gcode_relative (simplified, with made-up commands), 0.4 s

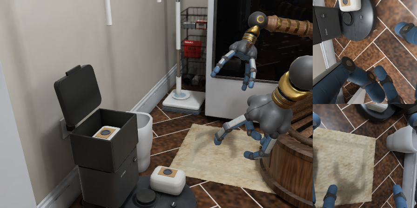R 455 26 448, 27 52 -81, 84 -54 -6, 195, tips 0 -110 179, 109 0 179, 0 109 179, -109 0 179. L 327 573 476, 49 -16 -86, -70 -66 -28, 148, tips 0 83 179, -26 0 114, 0 -85 179, -42 0 179. Camera 240 1444 1013, 34 -83 -44, -93 -36 -4

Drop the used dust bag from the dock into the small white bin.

T1 G91 G1 X0.0 Y0.3 Z-35.5
T2 G91 G1 X0.1 Y-0.4 Z-35.5 A0.0 B0.0 C0.0 S147.5
